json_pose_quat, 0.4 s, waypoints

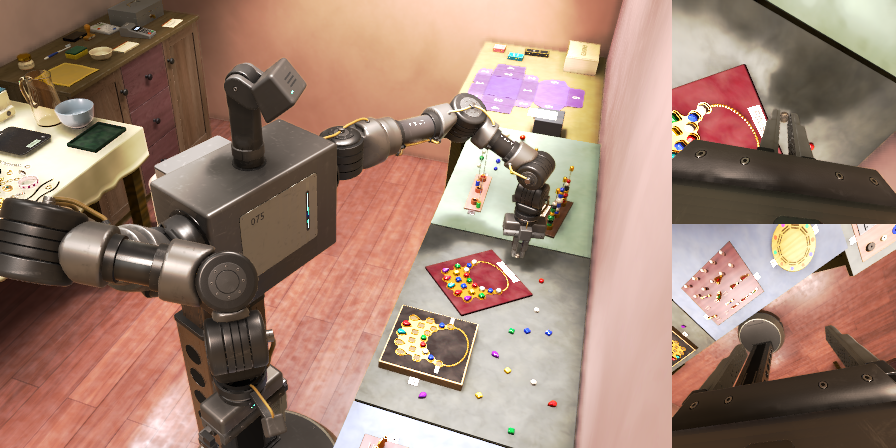R 446 -382 404, 0 0 -100, 0 -100 0, 110. L 367 702 47, -1 1 -100, 85 53 0, 12. Camera 898 -715 1206, -52 61 -60, 75 66 0
{"right": {"position": [0.446, -0.382, 0.404], "rotation": [0.000, 1.000, 0.000, 0.000], "gripper": 0.110}, "left": {"position": [0.367, 0.702, 0.047], "rotation": [0.004, -0.486, -0.874, -0.001], "gripper": 0.012}}

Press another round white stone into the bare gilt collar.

{"right": {"rotation": [0.000, 1.000, -0.001, 0.000]}, "left": {"position": [0.369, 0.576, 0.062], "rotation": [0.002, -0.693, -0.721, 0.002], "gripper": 0.000}}
